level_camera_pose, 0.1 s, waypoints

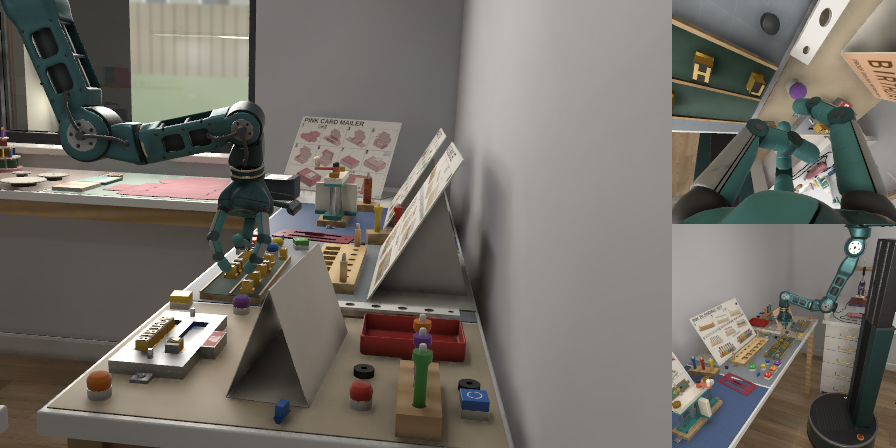R -155 302 1099, -4 91 -42, -11 -42 -90, 31, tips 0 30 107, 18 10 153, -18 11 153. Base. Camera 372, 1 20 98, 100 -4 0
R461576525496591458489458410031t500500500i500500500m500500500 B500500500

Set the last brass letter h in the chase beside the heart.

R466577548497591459489459410031t500500499
